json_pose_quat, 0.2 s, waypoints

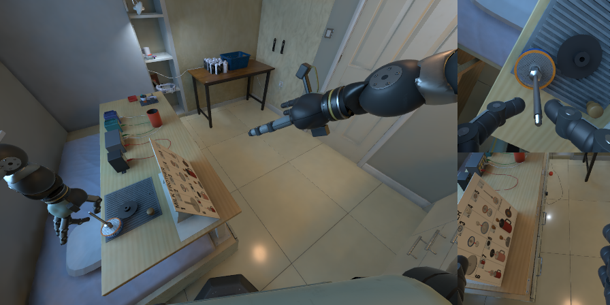R 479 -168 499, 64 44 -63, 57 -82 0, 126, tips 0 -75 145, 23 74 147, 0 74 147, -23 74 147. L 422 482 169, 1 0 -100, 78 -63 1, 18, tips 0 20 144, 23 -89 139, 0 -16 146, -23 -93 137. Base. Camera 134 -8 739, 70 -7 -71, -10 -99 0
{"right": {"position": [0.479, -0.168, 0.499], "rotation": [0.127, -0.861, -0.269, -0.413], "gripper": 0.126, "thumb": [0.000, -0.075, 0.145], "index": [0.023, 0.074, 0.147], "middle": [0.000, 0.074, 0.147], "ring": [-0.023, 0.074, 0.147]}, "left": {"position": [0.422, 0.482, 0.169], "rotation": [0.002, 0.901, 0.433, 0.006], "gripper": 0.018, "thumb": [0.000, 0.020, 0.144], "index": [0.023, -0.089, 0.139], "middle": [0.000, -0.016, 0.146], "ring": [-0.023, -0.093, 0.137]}, "base": [0.000, 0.000, 0.000]}

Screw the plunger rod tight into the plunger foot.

{"right": {"position": [0.480, -0.168, 0.499]}, "left": {"position": [0.421, 0.481, 0.168], "rotation": [0.004, 0.784, 0.621, 0.004], "gripper": 0.020, "thumb": [0.000, 0.020, 0.145], "index": [0.023, -0.101, 0.130], "middle": [0.000, -0.018, 0.146], "ring": [-0.023, -0.101, 0.130]}}
